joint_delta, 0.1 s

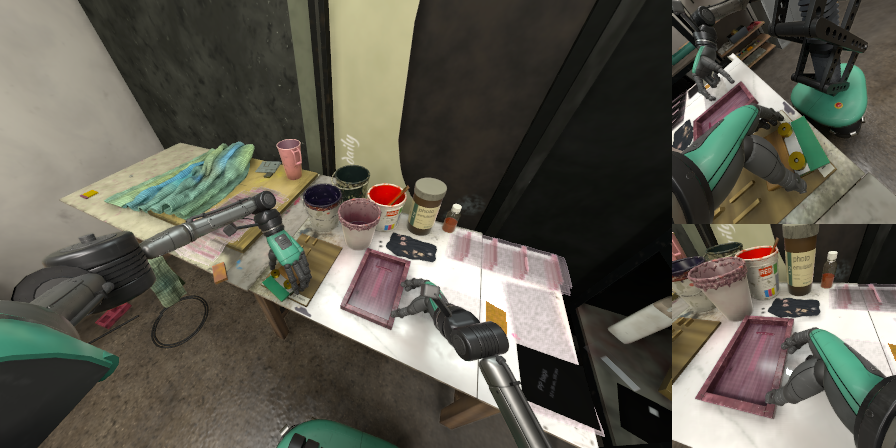R joints 1 15 -23 111 14 -49 55, 462 -31 43, 10 64 -76, 97 -23 -7, 75, tips 15 4 126, 23 94 126, 6 94 125, -10 40 65, -21 39 59. L joints 59 46 -67 62 104 -92 -103, 448 293 35, -17 7 -98, 42 91 0, 96, tips 15 12 123, 21 -106 124, 4 -107 125, -13 -106 122, -28 -103 103. Torso joints 238. Base. Camera 140 25 594, 69 23 -69, 29 -96 -4

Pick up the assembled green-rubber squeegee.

R500500500500500500500504t500499499i500500500m500497499r500500500l500500500 L493487498478494508486500t500500500i500500500m500500500r500500500l500499499 B500500500
